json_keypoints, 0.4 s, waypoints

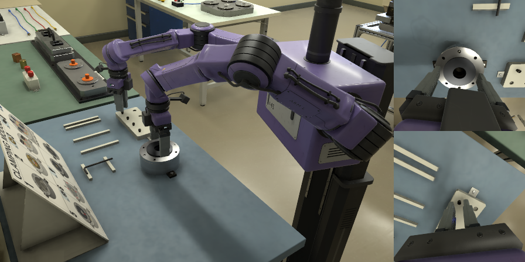R 559 -412 51, 0 0 -100, -54 -84 0, 22. L 467 -99 74, 0 0 -100, 13 -99 0, 88. Base. Camera 593 786 680, -22 -82 -53, -97 25 2
{"right": {"points": [559.0, -412.0, 170.9, 570.3, -394.6, 50.8, 547.8, -429.5, 50.9]}, "left": {"points": [467.2, -99.2, 194.0, 473.9, -153.1, 74.0, 459.6, -45.7, 73.9]}, "base": [0.0, 0.0, 0.000]}

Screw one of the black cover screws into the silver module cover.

{"right": {"points": [558.9, -412.2, 158.6, 569.5, -394.3, 38.6, 548.8, -430.3, 38.6]}, "left": {"points": [467.4, -99.5, 211.2, 474.0, -153.4, 91.3, 459.8, -46.0, 91.2]}}
